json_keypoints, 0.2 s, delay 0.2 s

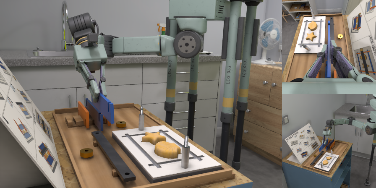R 761 9 928, 37 63 -68, 84 -54 -5, 8. Base. Camera 1311 523 1095, -80 -56 -22, -57 82 2
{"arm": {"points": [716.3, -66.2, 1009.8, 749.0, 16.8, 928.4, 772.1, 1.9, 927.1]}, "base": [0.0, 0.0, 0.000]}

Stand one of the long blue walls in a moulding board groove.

{"arm": {"points": [737.8, 30.9, 999.3, 772.3, 113.5, 918.7, 789.0, 102.7, 917.2]}, "base": [-0.1, 0.1, 0.000]}
